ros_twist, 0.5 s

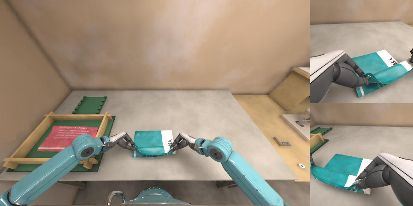R 338 -90 70, -21 67 -72, 97 4 -25, 0, tips 7 41 125, 17 50 125, 6 45 64. L 342 113 71, -23 -66 -72, -97 7 25, 0, tips 13 -40 125, 16 -54 126, 6 -45 62. Base. Head 0 46. Camera 134 0 611, 70 0 -72, 0 -100 0

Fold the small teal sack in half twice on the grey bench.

right_twist: {linear: {x: 0.119, y: 0.001, z: -0.055}, angular: {x: -0.13, y: 0.33, z: -0.30}}
right_gripper: {position: 0.000}
right_thumb: {thumb_x: 0.001, thumb_y: 0.003, thumb_z: -0.002}
right_index: {index_x: 0.000, index_y: -0.003, index_z: -0.002}
right_middle: {middle_x: 0.000, middle_y: 0.000, middle_z: 0.000}
left_twist: {linear: {x: 0.119, y: 0.001, z: -0.055}, angular: {x: 0.15, y: 0.32, z: 0.29}}
left_gripper: {position: 0.000}
left_thumb: {thumb_x: 0.000, thumb_y: 0.000, thumb_z: 0.000}
left_index: {index_x: 0.000, index_y: 0.000, index_z: 0.000}
left_middle: {middle_x: 0.000, middle_y: 0.000, middle_z: 0.000}
cmd_vel: {linear: {x: 0.000, y: 0.000}, angular: {z: 0.000}}
head: {pan: 0.00, tilt: 0.00}
